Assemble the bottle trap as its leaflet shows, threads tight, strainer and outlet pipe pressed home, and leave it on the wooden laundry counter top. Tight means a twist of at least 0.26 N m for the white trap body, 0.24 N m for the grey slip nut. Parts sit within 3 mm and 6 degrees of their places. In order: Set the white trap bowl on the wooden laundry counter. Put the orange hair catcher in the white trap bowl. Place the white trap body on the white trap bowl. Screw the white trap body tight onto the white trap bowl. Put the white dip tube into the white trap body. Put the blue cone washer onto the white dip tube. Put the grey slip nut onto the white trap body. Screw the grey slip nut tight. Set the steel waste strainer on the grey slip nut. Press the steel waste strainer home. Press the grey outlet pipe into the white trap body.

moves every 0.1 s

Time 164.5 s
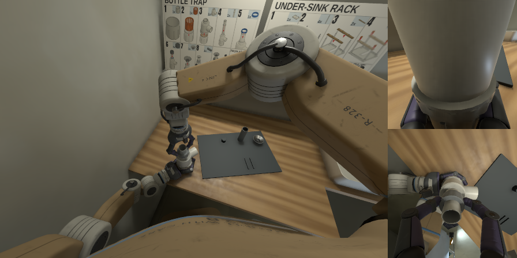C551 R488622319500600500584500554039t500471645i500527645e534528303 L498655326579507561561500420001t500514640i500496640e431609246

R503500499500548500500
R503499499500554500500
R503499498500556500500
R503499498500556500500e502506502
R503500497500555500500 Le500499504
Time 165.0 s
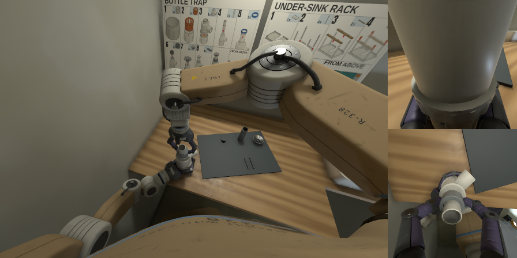C551 R489622319500600500593500464039t500472645i500527645e537533305 L498655326579507561561500421001t500514640i500496640e431609246

R502499497500555500500e500501500
R502499497499555500500e499499499 Le500501501
R501499497499555500500e499497499
R501500496500555500500e500501500
R501499496500553500500e499501499
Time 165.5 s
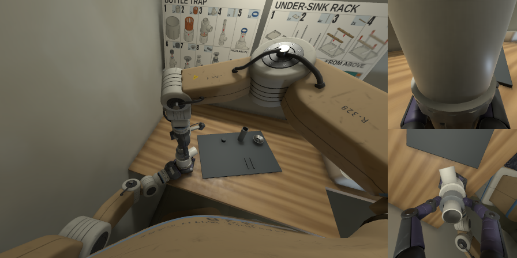C551 R489622319500600501523501403039t500472645i500527645e537532306 L498654326579506561561500421001t500514640i500496640e431609246

R500500497499554500500e498501499 Le501497505
R500500497499554500500
R500500497499555500500e497501498
R499500498500554500500e498499499
R499500498500554500500e498500499
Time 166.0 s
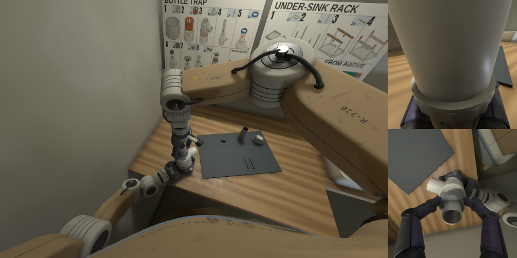C551 R489622318500600500434500425039t500472645i500527645e537532305 L497654326580506560560499420001t500514640i500496640e431609246

R499500498500555500500e497502499
R499500498500554500500 Le501497503
R499500499500555500500e498503500
R499500499500554501500e498501498
R499499500500555501500e498499498
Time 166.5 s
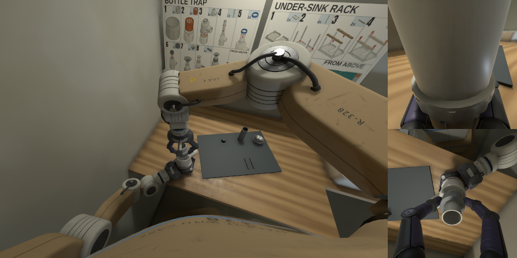C551 R488622317501600500401501511039t500472644i500528645e536533305 L498655326580507560560499420001t500514640i500496640e431609247

R499499500500555501500e499500499
R500499501500555501500t500529489i500455478e500501500
R500499501500555501500e501502501
R500499501501554501500
R501500500501543500500
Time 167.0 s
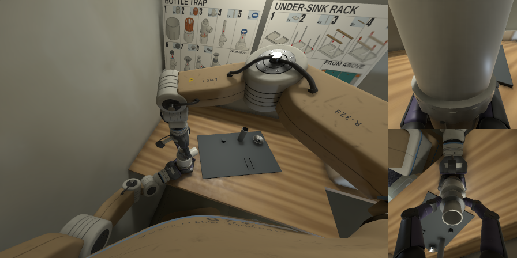C551 R487623318500600499444501583039t500472644i500528646e535534305 L498655326580507560560500420001t500514640i500496640e432609247

R502500500501523500500
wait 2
Rt500522493i500464485
R502499500t500508498i500487497
Rt500499500i500501500
Rt500497500i500503500
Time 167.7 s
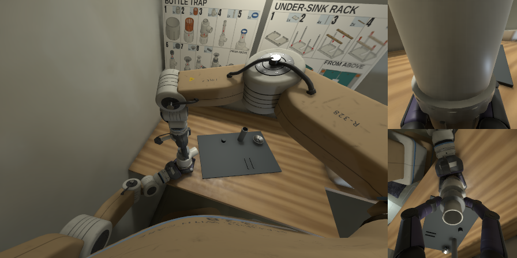C551 R487623318500600500462500592042t500471644i500530646e535536305 L498655326579507560561500420001t500514640i500496640e432609247

R502499499t500495500i500504500
Rt500492501i500506500
Rt500493501i500507500
Rt500496501i500504500
Ri500501500
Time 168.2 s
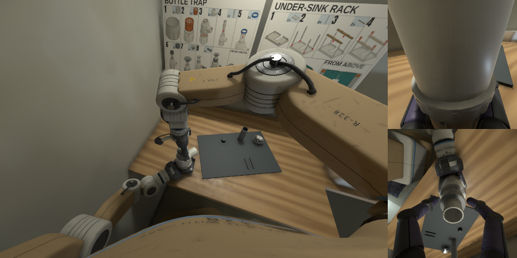C551 R488623318500600500461500592058t500463645i500537646e536536305 L498655326579507560561500420001t500514640i500496640e432609247

hold
R501498499500497500500
R501498499500479500500
R501498499500458501500
R501498499500447501500e498486497
R501498499500444500500
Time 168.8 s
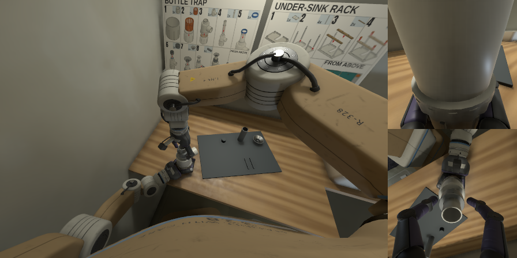C551 R487622318500600500424500564059t500462646i500537646e536532304 L498655326579507560561500420001t500514640i500496640e432609246

R501498498500444500500
R501498498500445500500
R501499499500445500500e497498498
R501499499500445500500
R501499499500445500500e501502501
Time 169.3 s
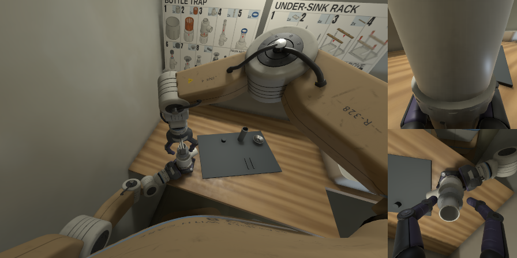C551 R487622318500600500404500473059t500462646i500537646e534528303 L498655326579507560561500420001t500514640i500496640e432609246

R501498499500445500500e501502501
R501498499500445500500e499503500
R502499499500444500500e500500500
R501499498500444500500e500500500
R501499499500446500500e498500499
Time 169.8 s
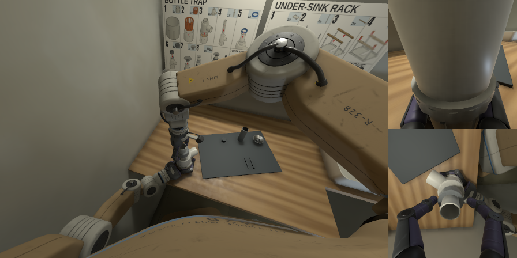C551 R488622318500600500469500405059t500462646i500537646e535528303 L498655326579507560561500420001t500514640i500496640e432609246

R501499499500445500500e499502500
R501499499500445500500e501502501
R501498499500444501500e501503501
R501498499500445500500
R501498499500446500500e500499500
